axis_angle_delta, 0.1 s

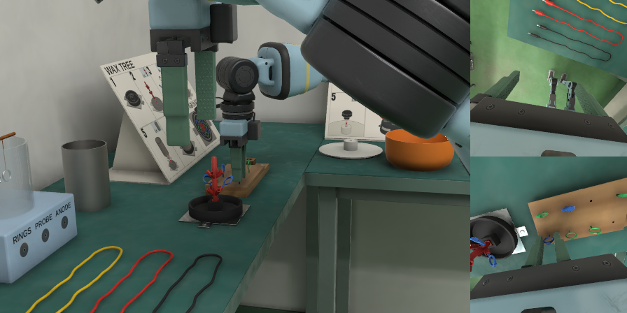R 525 -374 46, 0 -1 -100, -9 -100 1, 22. L 459 260 292, 0 0 -100, 0 -100 0, 110. Base. Camera 309 859 416, 17 -95 -26, -98 -17 -2

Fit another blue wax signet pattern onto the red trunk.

right position: 0.0 0.0 0.0; rotation: -0.08 -0.99 -0.06 0.2; gripper: 1.7
left position: 0.0 0.0 0.0
